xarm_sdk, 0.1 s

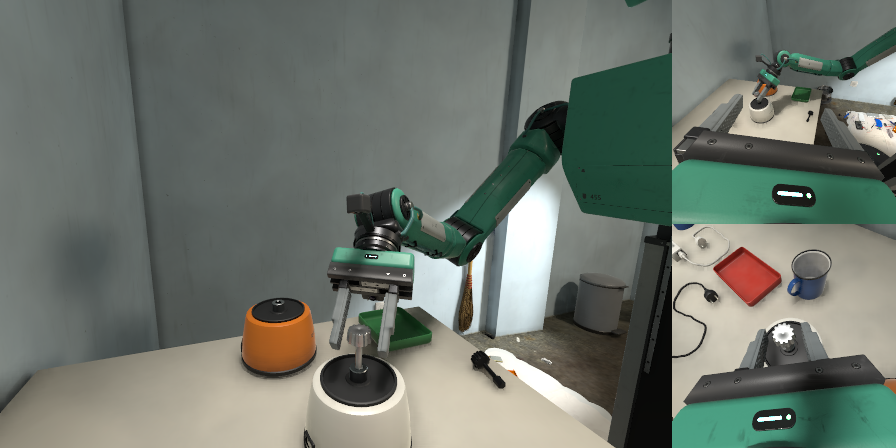R 736 112 139, 41 66 -63, 85 -53 -1, 46. L 465 382 380, 38 -89 -25, -91 -33 -24, 110. Camera 856 440 348, -26 -95 -19, -96 26 1
right.set_servo_cartesian([735.7, 111.7, 139.4, -179.4, -51.3, 57.5])
right.set_gripper_position(359)
left.set_servo_cartesian([464.5, 382.1, 380.5, -136.4, -69.7, -112.0])
left.set_gripper_position(850)

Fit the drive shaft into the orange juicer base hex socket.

right.set_servo_cartesian([739.2, 117.3, 131.1, -179.7, -51.4, 57.5])
left.set_servo_cartesian([464.2, 381.9, 380.6, -136.3, -69.6, -112.1])
